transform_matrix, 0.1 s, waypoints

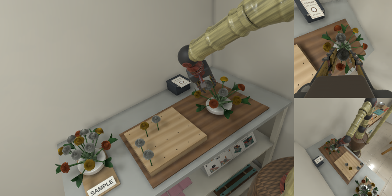R 552 98 209, 33 -44 -83, -25 -89 38, 43. Base. Camera -161 455 761, 81 -5 -59, -21 -96 -20
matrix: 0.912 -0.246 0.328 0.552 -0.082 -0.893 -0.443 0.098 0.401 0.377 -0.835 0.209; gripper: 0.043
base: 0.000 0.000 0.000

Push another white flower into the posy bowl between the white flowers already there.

matrix: 0.912 -0.246 0.328 0.551 -0.082 -0.893 -0.443 0.098 0.401 0.377 -0.835 0.207; gripper: 0.034
base: 0.001 -0.001 0.000
